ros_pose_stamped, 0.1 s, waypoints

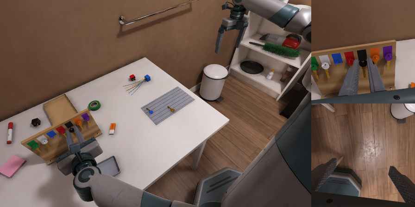R 689 -209 163, 0 0 -100, 0 -100 0, 128. L 485 669 138, 95 24 -22, 25 -97 0, 19. Base. Camera 46 458 655, 64 -20 -74, -37 -93 -6
right_pose: {position: {x: 0.6889, y: -0.2088, z: 0.1634}, orientation: {x: 1.000, y: 0.000, z: -0.001, w: 0.001}}
right_gripper: {position: 0.1280}
left_pose: {position: {x: 0.4852, y: 0.6691, z: 0.1381}, orientation: {x: -0.773, y: -0.100, z: -0.621, w: 0.077}}
left_gripper: {position: 0.0192}
base: {forward: 0.0000, left: 0.0000, turn_left: 0.000}

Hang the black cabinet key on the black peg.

right_pose: {position: {x: 0.6886, y: -0.2087, z: 0.1635}, orientation: {x: 1.000, y: 0.000, z: -0.001, w: 0.000}}
left_pose: {position: {x: 0.4980, y: 0.6724, z: 0.1354}, orientation: {x: -0.777, y: -0.094, z: -0.618, w: 0.077}}
left_gripper: {position: 0.0125}
base: {forward: -0.0002, left: -0.0003, turn_left: 0.000}
